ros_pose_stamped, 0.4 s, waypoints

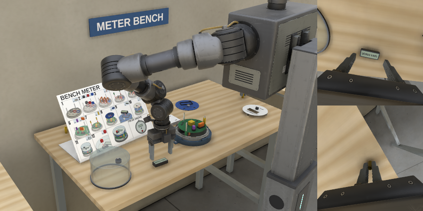R 443 -570 28, 0 0 -100, -49 -87 0, 11. L 335 271 52, 0 1 -100, -25 -97 -1, 80. Base. Camera -520 1221 893, 61 -66 -43, -73 -68 1
right_pose: {position: {x: 0.4431, y: -0.5699, z: 0.0282}, orientation: {x: 0.968, y: -0.252, z: -0.001, w: 0.002}}
right_gripper: {position: 0.0112}
left_pose: {position: {x: 0.3347, y: 0.2713, z: 0.0517}, orientation: {x: -0.992, y: 0.128, z: 0.001, w: 0.004}}
left_gripper: {position: 0.0800}
base: {forward: 0.0000, left: 0.0000, turn_left: 0.000}

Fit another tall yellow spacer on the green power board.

right_pose: {position: {x: 0.4428, y: -0.5677, z: 0.0376}, orientation: {x: 0.968, y: -0.252, z: -0.001, w: 0.002}}
right_gripper: {position: 0.0000}
left_pose: {position: {x: 0.3344, y: 0.2714, z: 0.0518}, orientation: {x: -0.992, y: 0.128, z: 0.001, w: 0.004}}
